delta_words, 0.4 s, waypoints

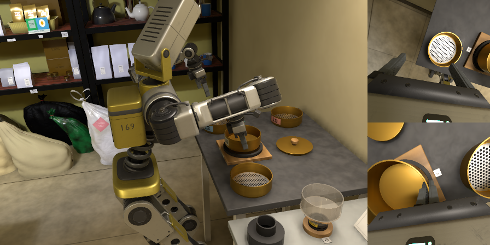R 206 696 1158, 28 96 -2, -6 -1 -100, 4. L 60 585 1518, 26 96 8, 29 0 -96, 110. Base. Camera 1566, -3 45 89, 100 6 0

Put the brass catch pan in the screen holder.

R right 1 down 15 near 1 tipaway 1 close 4 L right 0 B500500500
